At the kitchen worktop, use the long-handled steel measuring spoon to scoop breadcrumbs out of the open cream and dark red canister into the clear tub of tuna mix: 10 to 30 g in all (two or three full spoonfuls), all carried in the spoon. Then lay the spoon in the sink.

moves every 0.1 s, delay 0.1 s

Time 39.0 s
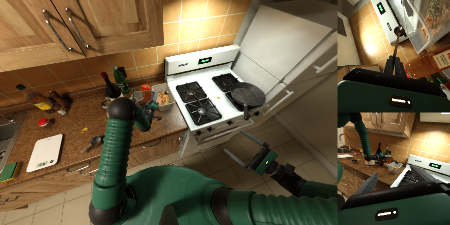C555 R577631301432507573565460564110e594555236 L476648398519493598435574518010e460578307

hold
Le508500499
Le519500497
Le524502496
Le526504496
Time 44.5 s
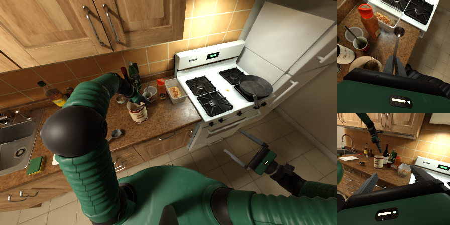C555 R576631301432507573565460564110e593555236 L468637365540587530559500419010e456548273

B472553492
B471556491
B470558491
B469560491
B469562490
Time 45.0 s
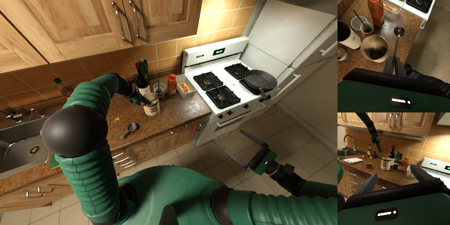C555 R577631301432507573565460564110e593555236 L468637365540587530559500419010e456548274

B469563490
B468563490
B467564490
B467565490
B467565490
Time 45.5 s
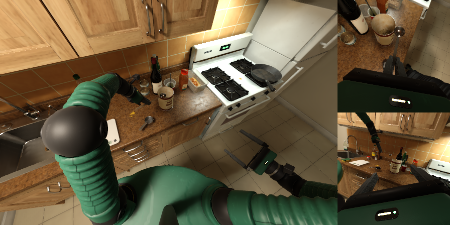C555 R577631301432507573565460564110e594555236 L469637365540587530559500419010e456548274

B466565490
B466565490
B467565489
B468564489
B468563490
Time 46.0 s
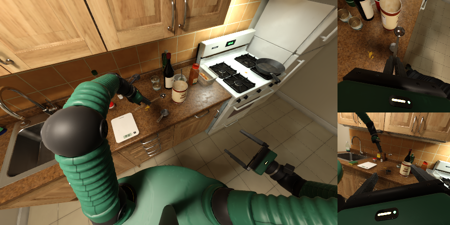C555 R577631301432507573565460564110e594555236 L469637365540587530559500419010e457548274

B469562491
B469560491
B470559491
B471557491
B472555491
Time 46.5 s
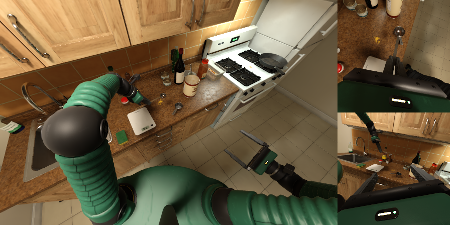C555 R577631301432507573565460564110e595556236 L469637365540587530559500419010e457548274

B473552492
B475549492
B476547492
B477544493
B479541494
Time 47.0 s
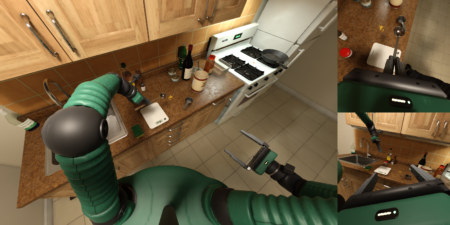C555 R578631301432507573565460564110e595556236 L469637365540587530559500419010e457548274

B481538494
B482535495
B484531495
B486527495
B488523496
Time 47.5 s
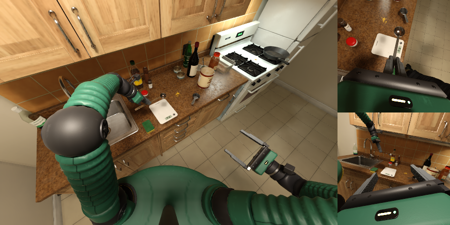C555 R578631301432507573565460564110e595556236 L469637365540586530559500419010e458548274

B490519497
B492516498
B494512498
B496508499
B498504500
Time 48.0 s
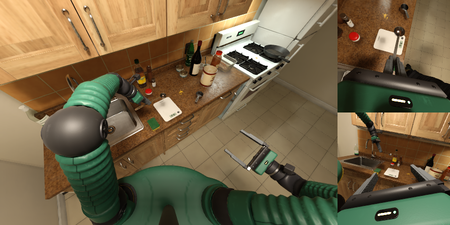C555 R578631301432507573565460564110e595556236 L469637365540586530559500419010e458548274

hold
hold
L497500498500499500500
L490503497500498500500
L479507496501496499500
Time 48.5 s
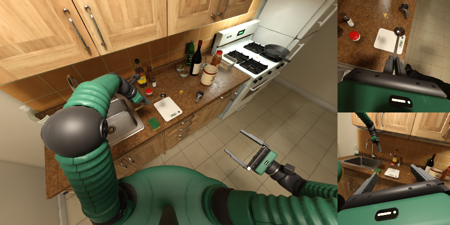C555 R577631301432507573565460564110e594556236 L468638365540587530559500420010e457548274

L468512496501495499500
L459516496501493499500
L454519495501492500500
L453520495501491500500
L453521494501491499500
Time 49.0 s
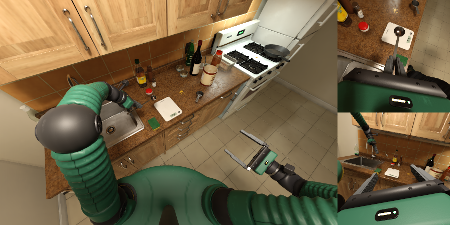C555 R577631301432507573565460564110e594555236 L452645363538586535568501426010e452549276

L453521494501491499500
L454521495501491499500
L454521496501491500500
L454522496501491500500
L455524496502491499500
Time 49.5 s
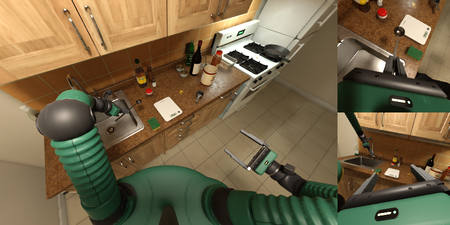C555 R577631301432507573565460564110e595556236 L427657361533585542579500438010e444553283

L456525496502491499500
L457525496501491500500
L457526496501492500500e480521518
L458528497501492500500
L460531498501492500500
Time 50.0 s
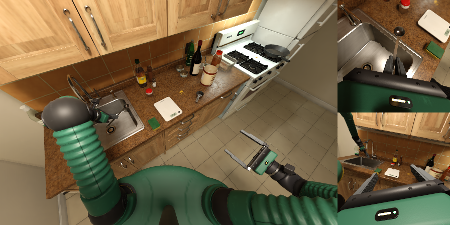C555 R577631301432507573565460564110e595556236 L404671359527583548587500451010e433563292

L463535500501492500500
L468539503502494500500
L476544507501496500500
L483548511
L489551512501499501500
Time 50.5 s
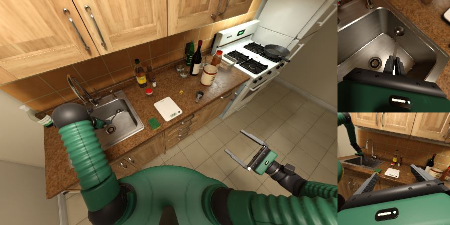C555 R578631301432507573565460564110e595555236 L386692361522583552592499461010e419580301

L492552511e486546513
L495550510
L496547508
L497541505
L498536504
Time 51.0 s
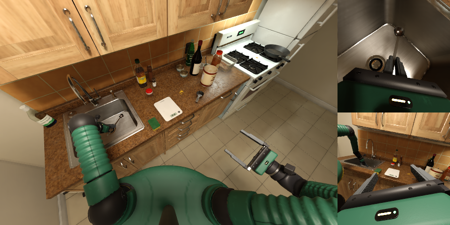C555 R578631301432507573565460565110e595555236 L382720366522582552592499462010e411604306

L498530503
L500523502
L500515501
L500508500
hold
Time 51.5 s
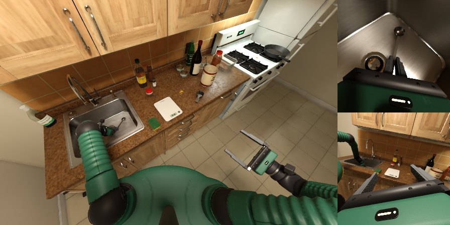C555 R578631301432507573565460564110e595555236 L381736368522582552593500462010e408619306

L501499500
hold
hold
hold
hold
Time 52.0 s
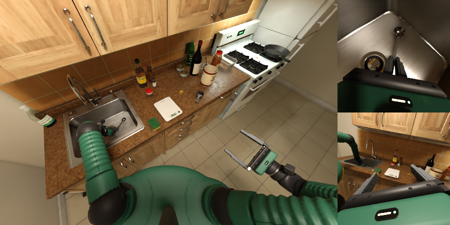C555 R578631301432507573565460564110e595555236 L381737368521582553593500462010e408620306

L501498499
hold
L501498499
hold
hold
